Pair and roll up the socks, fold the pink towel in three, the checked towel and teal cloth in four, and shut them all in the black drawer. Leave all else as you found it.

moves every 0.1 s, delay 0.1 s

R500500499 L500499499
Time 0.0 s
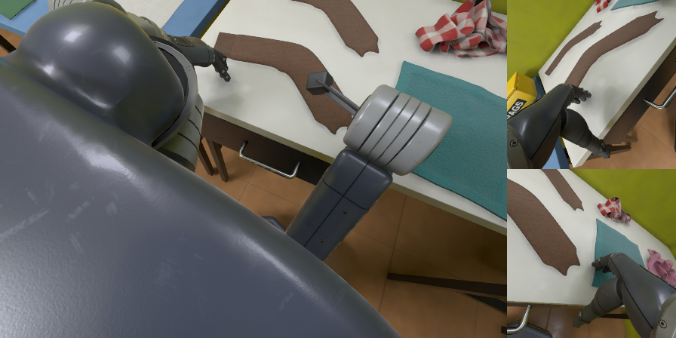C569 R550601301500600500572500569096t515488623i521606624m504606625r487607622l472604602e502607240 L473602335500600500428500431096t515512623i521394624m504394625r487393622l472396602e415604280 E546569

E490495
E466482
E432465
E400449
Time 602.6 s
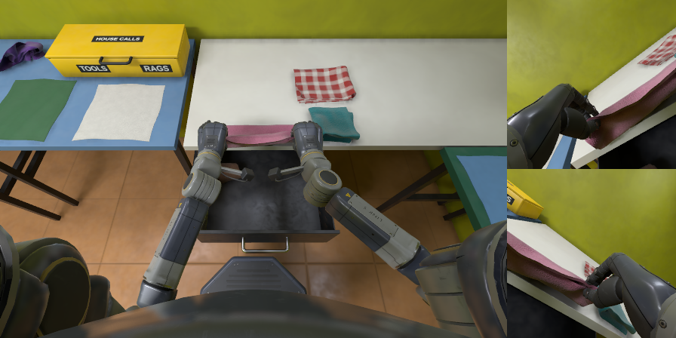C562 R532645355497582557497443582001t515536625i521551626m504552626r487547622l473587610e591621248 L477645355503582558496558418001t517464624i521447626m502449626r487454622l472412610e447631230 E500562

R500478506489500499500 L500478506488500500500
R500479506488500499500 L500478506488500501500
R500480506487500500500 L499479506487500501500
R500480506487500500500 L499480506486500501500t502465483
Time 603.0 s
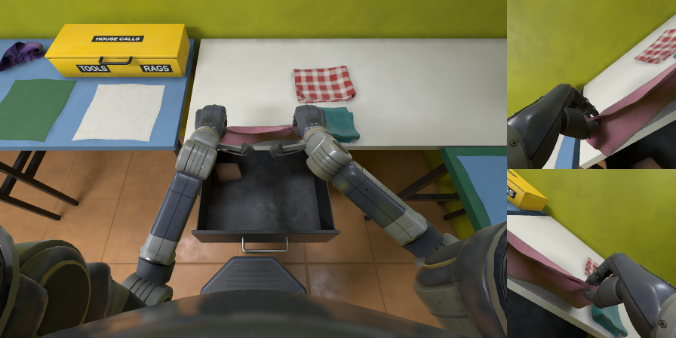C562 R532635357498592539496461592001t515535625i521551626m504552626r487547622l473587610e593617263 L477635358502592539495540408001t517464624i521447626m502450626r487454622l472412610e443632250 E500562

R500480506487500499500 L499481506486500501500
R500482505488500499500 L499483505488500501500
R500485503490500499500 L499486503490500500500i498523489m503511494
R500489502493500500500 L499489501492500500500
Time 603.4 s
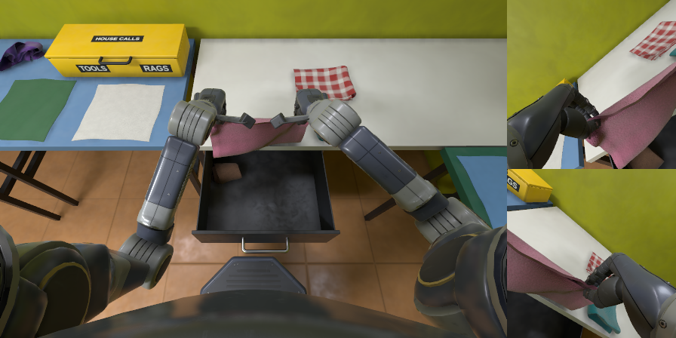C562 R532628359499598522495478597001t515535625i521550626m504551625r487547622l473587610e594610278 L477628359501598522494522403001t518464624i521447626m504449626r487454622l472412610e442629267 E500562

R500492501495500500500 L499492501495500500500
L499496500
hold
hold
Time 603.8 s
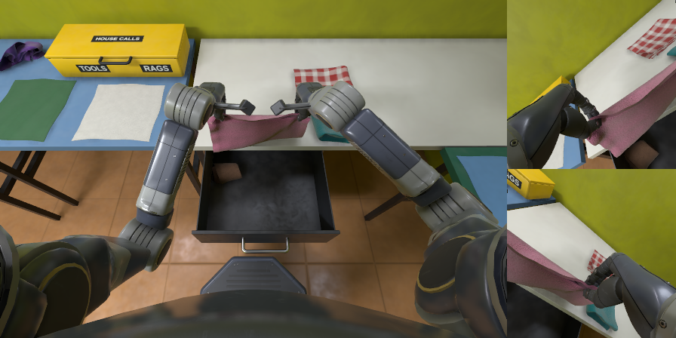C562 R532626359499598517495483598001t515535625i521550626m504551625r487547622l473587610e594608281 L477626359501598518494518402001t519464624i522447626m509450626r487454622l472412610e442628272 E500562

hold
hold
hold
hold
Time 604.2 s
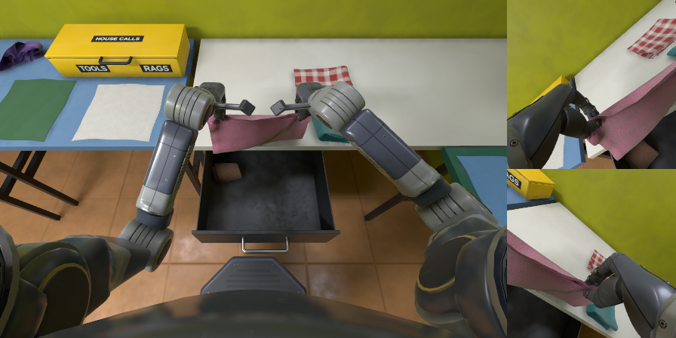C562 R532626359499598517495482598001t515535625i521550626m504551625r487547622l473587610e594608281 L477626359501598518494518402001t519464624i522447626m508450626r487454622l472412610e442628272 E500562

hold
hold
hold
hold
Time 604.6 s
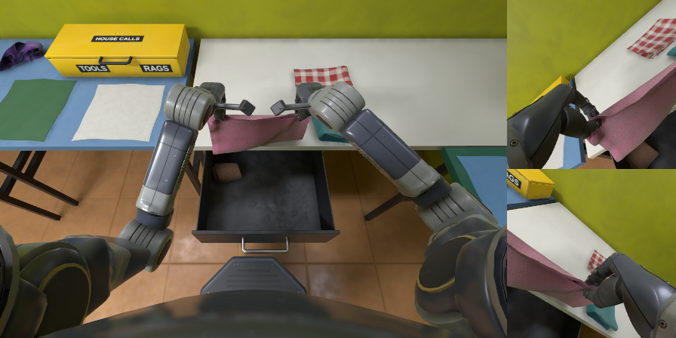C562 R532626359499598518495482598001t515535625i521550626m504551625r487547622l473587610e594608281 L477626359501598518494518402001t519464624i522447626m508450626r487454622l472412610e442628272 E500562

hold
hold
hold
hold
